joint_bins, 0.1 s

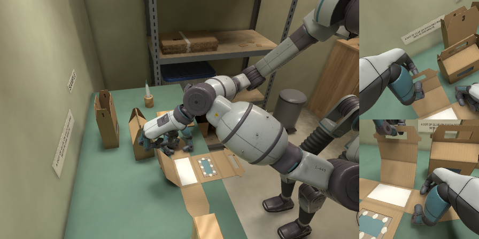R joints 46 24 -34 92 37 -56 40, 763 -34 0, -3 51 -86, 100 3 -2, 20, tips 25 29 132, 26 85 133, 9 54 91. L joints 65 20 -39 89 23 -80 42, 855 63 151, 4 -13 -99, -100 -4 -3, 5, tips 24 -41 133, 26 -79 138, 9 -54 93. Torso joints 503. Base. Camera 895 598 697, -16 -77 -62, -98 21 0

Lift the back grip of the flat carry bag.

128 128 128 128 128 128 128 47 128 128 128 128 128 128 128 128 128 128 128 128 128 128 128 128 6 128 128 128 128 129 127 128 128 128 128 128 128 128
